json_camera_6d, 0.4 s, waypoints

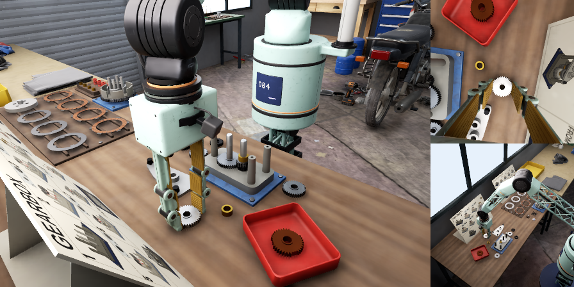R -57 129 573, 3 86 50, -69 38 -61, 51. Base. Camera 1245, -3 -86 -50
{"arm": {"position": [-0.057, 0.129, 0.573], "rotation": [0.722, 0.326, -0.610, -0.691, 0.382, -0.614], "gripper": 0.051}, "base": [0.000, 0.000, 0.000]}

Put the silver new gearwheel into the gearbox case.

{"arm": {"position": [-0.052, 0.064, 0.551], "rotation": [0.723, 0.327, -0.608, -0.690, 0.384, -0.614], "gripper": 0.041}, "base": [0.000, 0.000, 0.000]}
